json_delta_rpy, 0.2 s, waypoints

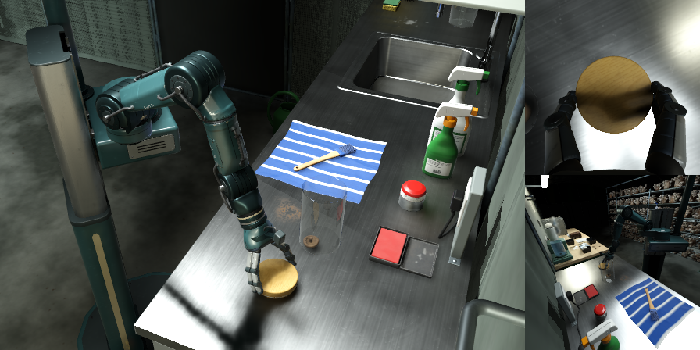R 255 -477 25, 19 -46 -86, -93 -37 0, 93, tips 0 -53 124, 10 55 125, -10 55 125. Camera -55 -1186 918, 29 73 -62, 93 -37 0

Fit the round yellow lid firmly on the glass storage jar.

{"arm": {"position": {"x": -1.2, "y": -0.2, "z": -0.2}, "grip": 0.74, "thumb": {"thumb_x": 0.0, "thumb_y": 41.0, "thumb_z": -3.1}, "index": {"index_x": 0.0, "index_y": -33.0, "index_z": 1.4}, "middle": {"middle_x": 0.0, "middle_y": -31.5, "middle_z": 1.4}}}
